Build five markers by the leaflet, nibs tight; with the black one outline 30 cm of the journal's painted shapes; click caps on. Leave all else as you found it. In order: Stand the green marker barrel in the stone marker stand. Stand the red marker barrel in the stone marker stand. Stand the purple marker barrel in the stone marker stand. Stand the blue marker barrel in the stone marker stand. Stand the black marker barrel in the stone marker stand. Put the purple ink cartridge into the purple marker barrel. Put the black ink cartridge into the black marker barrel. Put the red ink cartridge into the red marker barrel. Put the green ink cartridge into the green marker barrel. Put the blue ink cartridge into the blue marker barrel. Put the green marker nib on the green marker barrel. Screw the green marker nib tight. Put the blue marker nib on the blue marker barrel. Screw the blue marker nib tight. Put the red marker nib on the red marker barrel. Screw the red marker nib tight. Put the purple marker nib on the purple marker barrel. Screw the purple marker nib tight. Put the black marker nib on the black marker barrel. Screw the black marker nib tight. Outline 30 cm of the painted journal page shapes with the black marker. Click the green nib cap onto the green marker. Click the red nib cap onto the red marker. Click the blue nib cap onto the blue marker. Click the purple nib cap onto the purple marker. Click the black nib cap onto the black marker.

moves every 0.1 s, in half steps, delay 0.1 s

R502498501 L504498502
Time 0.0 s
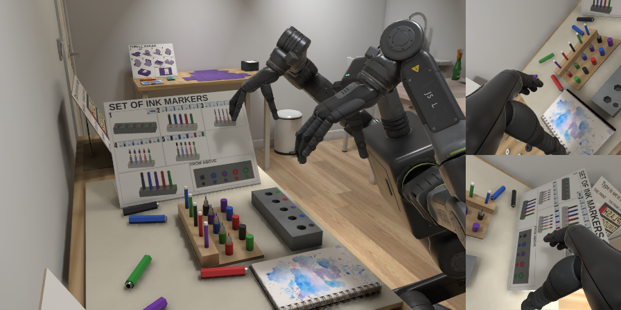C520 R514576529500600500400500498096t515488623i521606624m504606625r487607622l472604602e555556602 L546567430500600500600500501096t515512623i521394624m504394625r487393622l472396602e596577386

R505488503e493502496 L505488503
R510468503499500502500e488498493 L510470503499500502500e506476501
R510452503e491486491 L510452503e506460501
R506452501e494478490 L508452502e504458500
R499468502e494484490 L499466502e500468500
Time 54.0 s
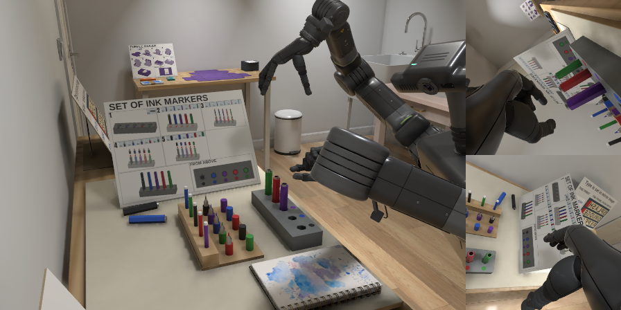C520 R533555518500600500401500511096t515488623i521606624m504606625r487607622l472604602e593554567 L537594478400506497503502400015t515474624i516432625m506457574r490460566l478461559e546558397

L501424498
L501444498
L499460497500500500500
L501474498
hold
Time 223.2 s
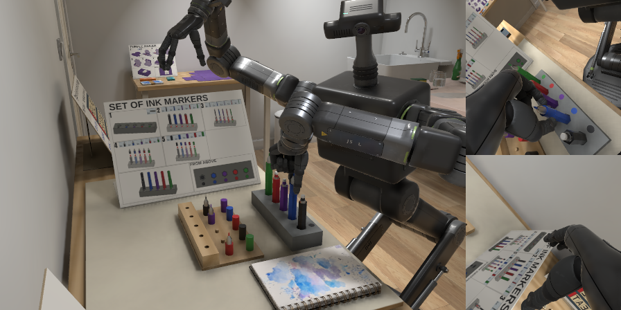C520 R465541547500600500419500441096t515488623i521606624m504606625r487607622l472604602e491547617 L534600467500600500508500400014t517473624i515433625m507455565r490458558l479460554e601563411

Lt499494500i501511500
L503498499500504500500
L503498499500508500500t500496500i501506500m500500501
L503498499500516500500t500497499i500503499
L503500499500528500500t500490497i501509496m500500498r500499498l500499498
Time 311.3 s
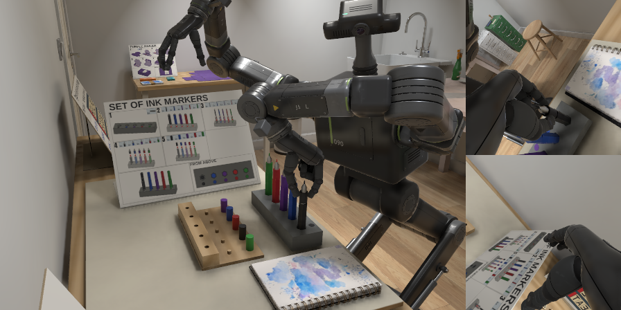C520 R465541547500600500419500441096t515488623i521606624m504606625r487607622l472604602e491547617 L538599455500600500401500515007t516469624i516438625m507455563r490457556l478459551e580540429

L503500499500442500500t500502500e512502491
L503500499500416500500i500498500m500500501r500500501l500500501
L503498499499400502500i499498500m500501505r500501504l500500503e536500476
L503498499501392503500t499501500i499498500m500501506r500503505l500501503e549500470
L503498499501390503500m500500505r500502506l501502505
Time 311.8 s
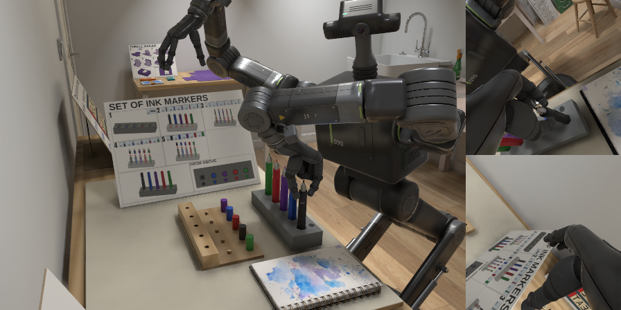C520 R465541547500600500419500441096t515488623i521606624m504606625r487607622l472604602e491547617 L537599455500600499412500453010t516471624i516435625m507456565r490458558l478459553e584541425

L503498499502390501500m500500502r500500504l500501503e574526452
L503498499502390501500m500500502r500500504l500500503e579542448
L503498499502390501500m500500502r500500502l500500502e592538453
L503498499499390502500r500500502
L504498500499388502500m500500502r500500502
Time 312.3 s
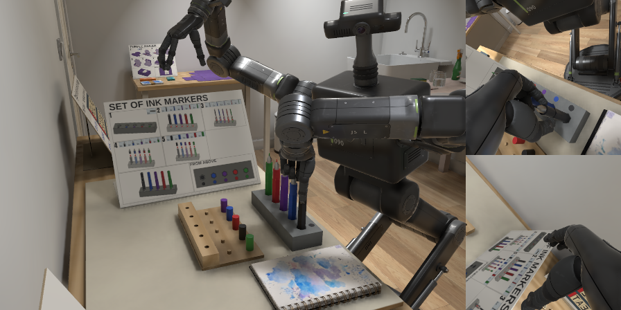C520 R465541547500600500419500441096t515488623i521606624m504606625r487607622l472604602e491547617 L537599455501600500488500401011t515472624i515434625m507456570r490460564l478460558e602546415

L504496500501390503500m500500502l501500501e598486492
L504496500501390503500
L502496501499392502500m499500502e578458516
L502498501499400502500m499500502l500501501
L501498503499408502500e542428539
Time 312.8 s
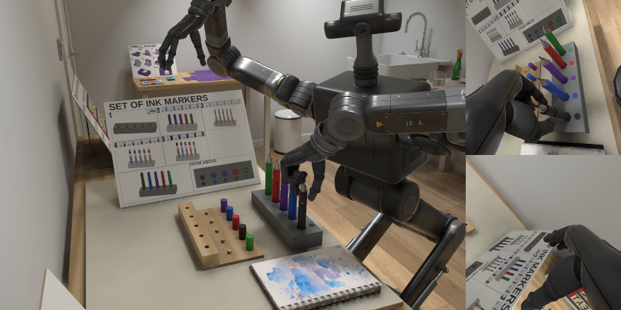C520 R465541547500600500419500441096t515488623i521606624m504606625r487607622l472604602e491547617 L538599455501600499574499433011t515472624i515434625m506456572r490460566l479460559e625542413

L501498503501416503500
L502496501499424502500m500500501
L504496502499430502500e496422557
L504498502500430500500e486446542
L502500501500428500500e475474521
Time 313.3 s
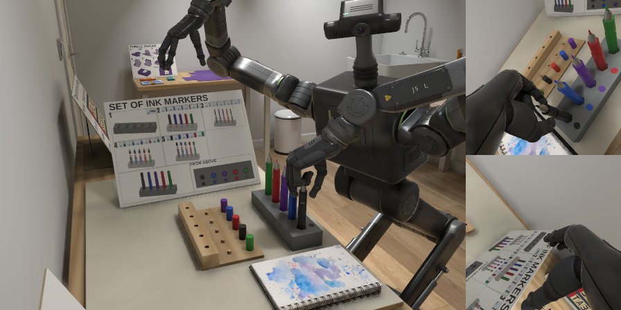C520 R465541547500600500419500441096t515488623i521606624m504606625r487607622l472604602e491547617 L538599455500600500600500495011t515472624i515434625m506457574r490460566l479461559e630523426

L501500498500426500500e465492506
L500498500499418502500e447502496
L502498501499404502500e423508494
L502498501500392500500e397516496
L500498500500390500500e389508512
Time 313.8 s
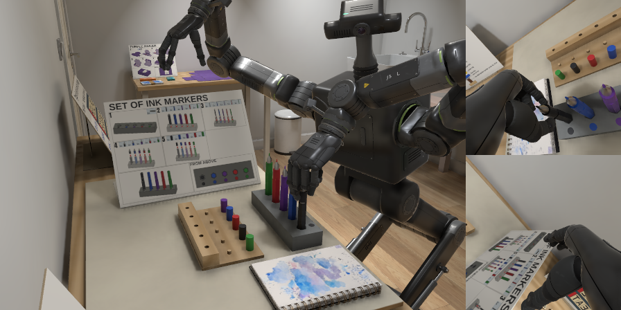C520 R465541547500600500419500441096t515488623i521606624m504606625r487607622l472604602e491547617 L538599455500600500578500563011t515472624i515434625m506457574r490460566l479461560e619521427

L502498501500390500500
L504498502500388500500
L504498502500388500500e413480562
L504500500501388498500
L503500499501390498500
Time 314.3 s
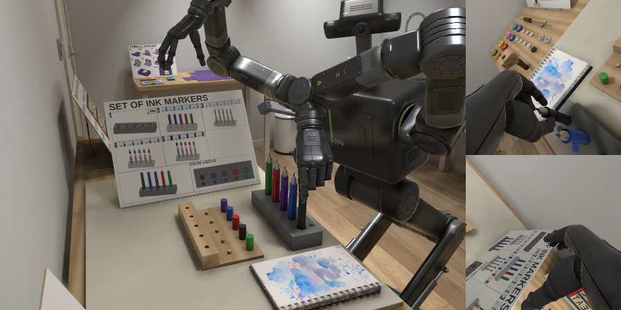C520 R465541547500600500419500441096t515488623i521606624m504606625r487607622l472604602e491547617 L537599455499600500493500600011t515472624i515434625m506457574r490460566l479461560e595519436

L503500499501390498500e442508534
L503498499500400500500
L504498502500416500500e470502525
L504500502500442500500t500496500i500504500e481490531
L503498499500472500500
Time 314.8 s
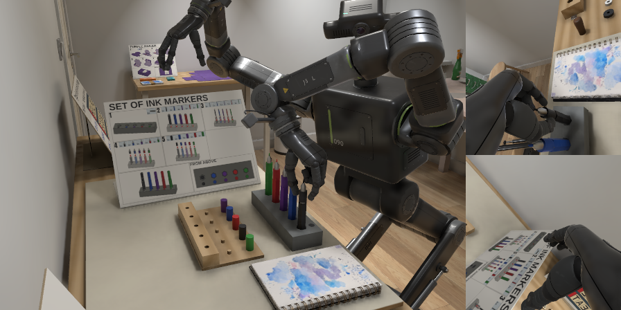C520 R465541547500600500419500441096t515488623i521606624m504606625r487607622l472604602e491547617 L538599455500600500420500560011t515472624i515434625m506457574r490460566l479461560e583519444

Li500505500
Lt499497500i500505500
Lt499497500i500505500
Lt500497499i500504499
Lt502490497i502509496m500500497r500500498l500499498
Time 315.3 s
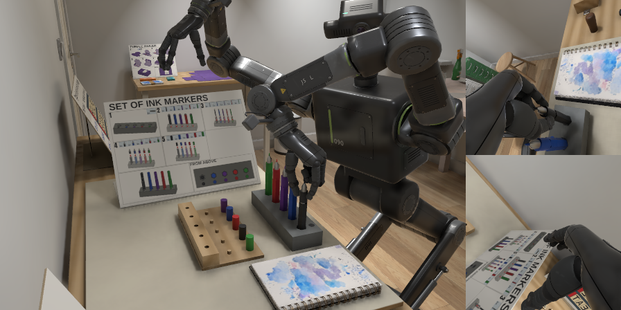C520 R465541547500600500419500441096t515488623i521606624m504606625r487607622l472604602e491547617 L538599455500600500416500555006t515469624i515439626m506456574r490460566l479461560e582518447

L502498501500506500500t502484495i502515494r500500497l501500497
L503498499500526500500t502484494i503515494m500500497l501499497
L503498499500552500500t501483495m500500497r500500497l501499497
L504498500500580500500m500500497r500500497e525502475
L504498500500598500500i502515495m500500497l500500498
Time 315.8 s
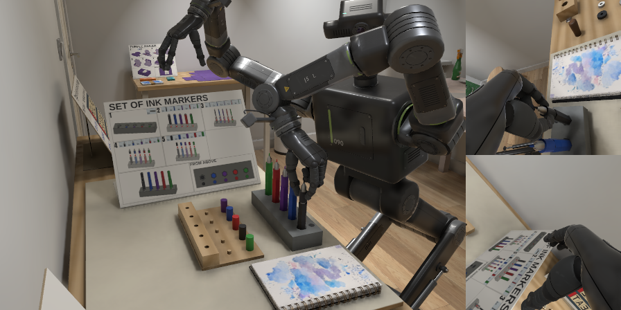C520 R464541547500600500419500441096t515488623i521606624m504606625r487607622l472604602e491547617 L537599455500600500432501574003t516467624i516441625m506456570r490460562l479460556e583517446

L503498499502606501500m500500497r500500497l500500498
L501498498500610500500
L503498499500610500500t501485495m500500497r500499497l500499498
L503498499500610500500e578520440
L503498499502610501500i503516494m500500497r500499498l500499498
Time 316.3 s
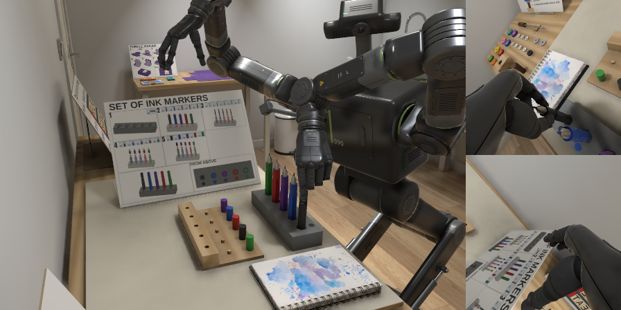C520 R465541547500600500419500441096t515488623i521606624m504606625r487607622l472604602e491547617 L538599455501600500519500598003t516467624i516440625m506456566r490459558l479459553e596519435

L504498500502610501500e598546433
L504500500500610500500
L503498499499608502500m500499498r499499499
L503498499502604501500e586572451
L503498499502598501500
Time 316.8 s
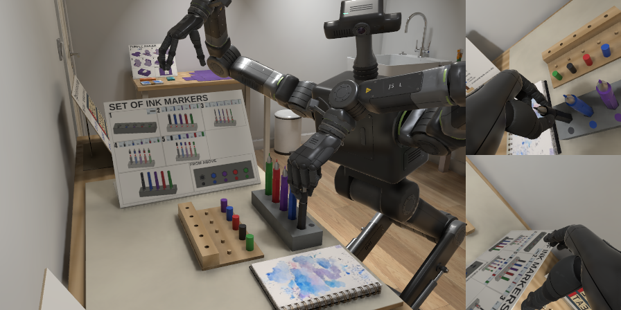C520 R465541547500600500419500441096t515488623i521606624m504606625r487607622l472604602e491547617 L538599455501600499591500541004t516467624i517440625m506455563r490458557l478459551e619531419

L501500498502592501500
L501500498502588501500
L501498498503588499500e507578470
L500498500503590499500e483592468
L501500498504594497500e463588475
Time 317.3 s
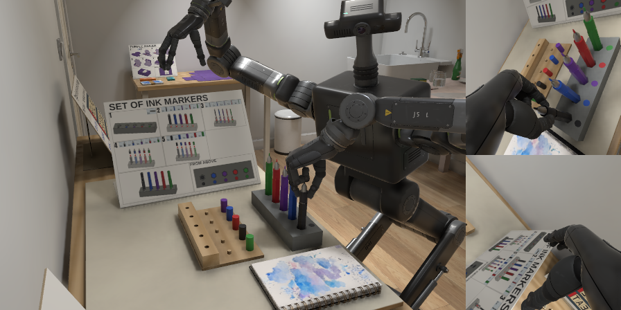C520 R465541547500600500419500441096t515488623i521606624m504606625r487607622l472604602e491547617 L538599455500600499593500463004t516467624i517440625m506455562r490458556l478459551e630548411

L503500499501602498500
L502500501501606498500
L502498501500610500500
L502500501501610498500e408512509
L502500501501610498500
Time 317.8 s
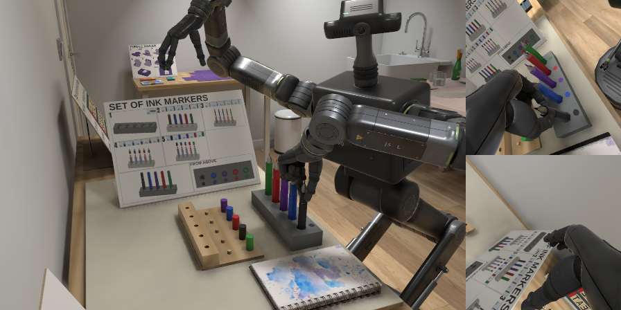C520 R465541547500600500419500441096t515488623i521606624m504606625r487607622l472604602e491547617 L538599455500600499529499404004t516467624i517440625m506455562r490458556l478459551e616562408

L502498501500612500500
L502498501500610500500e404494529
L502500501498610499500
L502498501498610499500e417480539
L500498500498612499500e430458544
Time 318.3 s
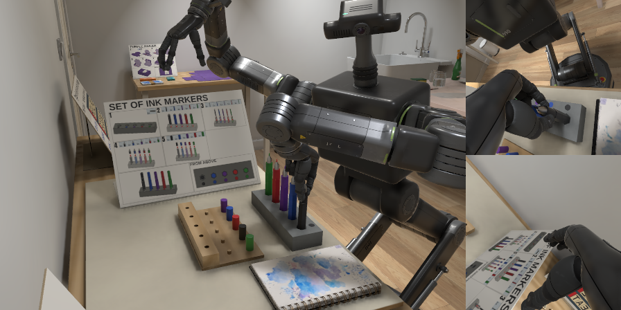C520 R465541547500600500419500441096t515488623i521606624m504606625r487607622l472604602e491547617 L538599455500600500438500421004t516467624i517440625m506455562r490458556l478459551e593563414

L501498498497612501500e446414553
L503498499497608501500e462394557
L504498500498596499500e476410553
L503498499500578500500t501487495i501513495r500499499e482440540
L502500496500550500500t500494498i500506498
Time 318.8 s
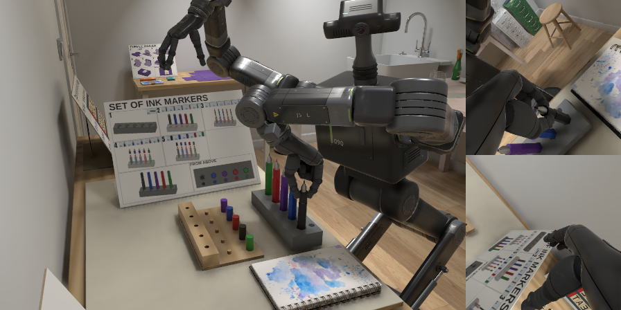C520 R465541547500600500419500441096t515488623i521606624m504606625r487607622l472604602e491547617 L538599456500600500400500500004t516467624i517440625m506455562r490458556l478459551e580545426

Lt500501500i500499500r500501500
L503500499500504500500t500501500r500501500
L502498501500498500500t500502500i501498500
L502498501500478500500t500502500i500498500e504496500
L504498500500454500500t500503500i500497500
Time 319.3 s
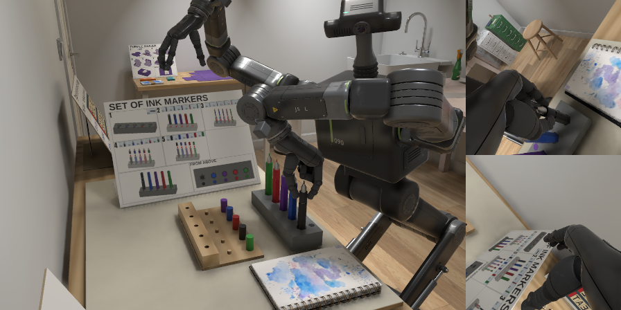C520 R465541547500600500419500441096t515488623i521606624m504606625r487607622l472604602e491547617 L537599455500600500401500514007t516469624i516438625m506455562r490458556l478459551e579541428

L503498499499426502500i500497500m500500501r500500501e519502486
L503496499499404502500i500498500m500501505r500501504l501502503e530502478
L504498500500392500500i499498500m500501506l500502505e546502470
L504498500502390501500m500500506r500501507l500502504e557500467
L501498498502388501500t499501500m500500504e569514458
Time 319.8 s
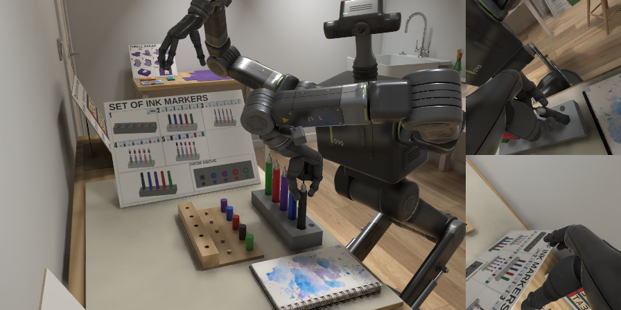C520 R465541547500600500419500441096t515488623i521606624m504606625r487607622l472604602e491547617 L538600455500600499418500443011t516472624i516434625m506456567r490459560l478461555e585541424

L503498499502390501500m500499504r500500504l501500502e581534449
L503498499502390501500m500500502r500500502e589538451
L503496499499390502500m500500502e593530460
L503498499499390502500m500500502r500500501l500500502
L504496500501390503500e599494486
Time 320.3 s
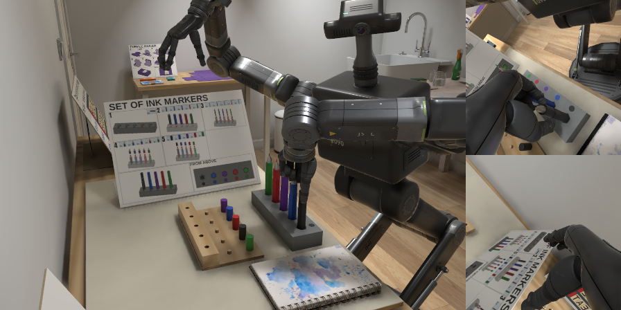C520 R465541547500600500419500441096t515488623i521606624m504606625r487607622l472604602e491547617 L537600455501600499500499400012t515472624i515434625m506456571r490460565l479461557e605547414

L504498500501390503500m500500502l500500502
L502498501499390502500e586464510
L502498501499396502500m500501501
L502496501499404502500e551438532
L501496503499414502500
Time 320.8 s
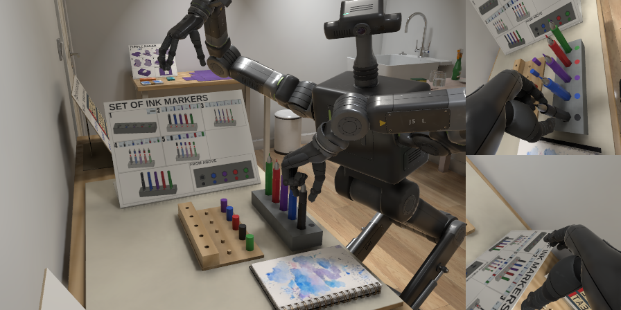C520 R465541547500600500419500441096t515488623i521606624m504606625r487607622l472604602e491547617 L538600455501600500580499441012t515472624i515434625m506456574r490460566l479461559e627541414

L503496504499422502500
L504498502499426502500e502436542
L504498502499426502500e492460527
L502498501500424500500e476482510
L500498500500422500500e462496499
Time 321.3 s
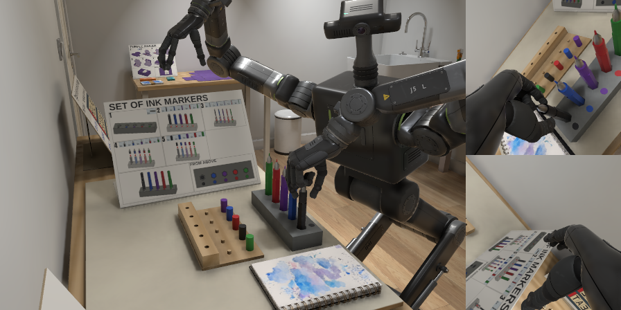C520 R465541547500600500419500441096t515488623i521606624m504606625r487607622l472604602e491547617 L538599455501600500600499504012t515472624i515434625m506457574r490460566l479461559e630525424

L501498498500416500500e443504496
L500498500499404502500e418510496
L500496500499394502500e398500510
L502498501499390502500
L504498502500390500500
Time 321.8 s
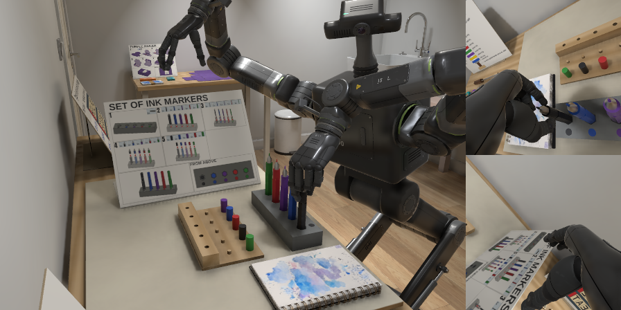C520 R465541546500600500419500441096t515488623i521606624m504606625r487607622l472604602e491547617 L537599455500600500566500575012t515472624i515434625m506457574r490460566l479461559e614526424

L504498502500388500500e403464568
L502498501501388498500
L502498501501388498500
L503500499501390498500e434498546
L503498499500390500500
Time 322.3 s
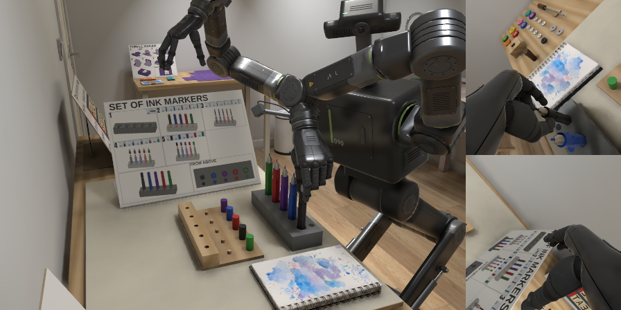C520 R465541547500600500419500441096t515488623i521606624m504606625r487607622l472604602e491547617 L537599455500600500476500597012t515472624i515434625m506457574r490460566l479461559e591519437

L503498499500398500500
L504498500500414500500e469504524
L504498500500440500500t500496500i500505500e481486535
L502496501500468500500t500491500
L502498501t500496500i500505500
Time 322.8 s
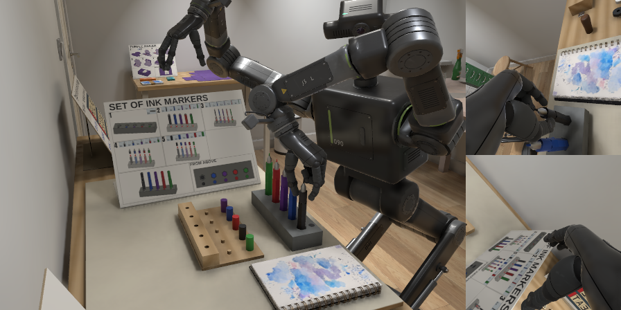C520 R465541547500600500419500441096t515488623i521606624m504606625r487607622l472604602e491547617 L538599455500600499417500557009t515471624i515436626m506457574r490460566l479461559e582519445

L503500499t500497500i500505500
Lt501497499i501506498
Lt501490497i502511496m500500497r500500498l500500498
Lt502483494i503516494r500500497l501500497
L503498499500504500500t501487496i502511496m500500497
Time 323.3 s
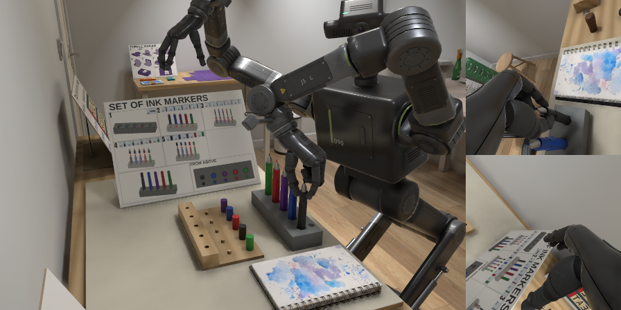C520 R465541547500600500419500441096t515488623i521606624m504606625r487607622l472604602e491547617 L538599455500600500416500555004t515468624i516440625m506456573r490460565l479461558e582518446

L503498499500524500500t500494498i500505498m500500497r500500497l501499497
L503498499500550500500t500493498i500507498m500500497r500500497e513490501
L504498500500578500500t501491497i501509497m500500497l500500498e525496484
L504498500500596500500t501490497i502510497m500500497r500500497l500500498e535506462
L503498499500606500500t501489497i502511497m500500497l500500498
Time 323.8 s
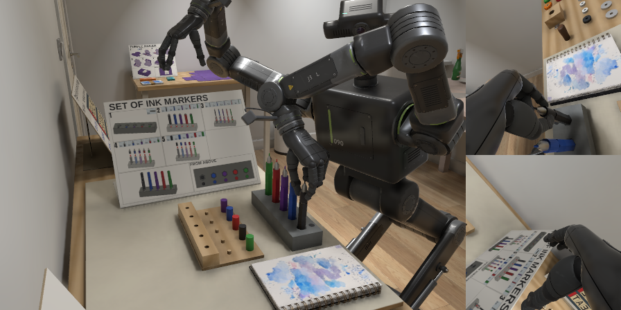C520 R465541547500600500419500441096t515488623i521606624m504606625r487607622l472604602e491547617 L538599455500600500445501583004t516467624i516440625m507456568r490460561l479460555e585517445

L503498499500610500500t500487496i502512496m500500497r500499497l500499498
L503498499500610500500t500485495i502514495m500500497l500499498
L503498499502608501500r500499498e579518443
L502498501502610501500i502514495m500499498r500499499l500499499
L503498499500610500500l500499499
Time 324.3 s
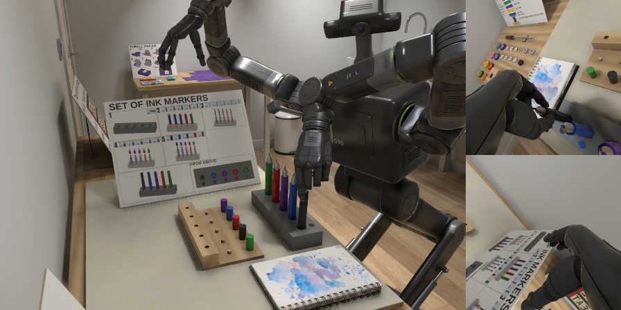C520 R465541547500600500419500441096t515488623i521606624m504606625r487607622l472604602e491547617 L537599455501600500536500593003t516467624i516440625m507456564r490459557l478459552e600520432

L503498499500610500500e601560432
L503498499502608501500t501485495r499499499
L503498499502604501500
L503498499502596501500e571566462
L503498499502592501500
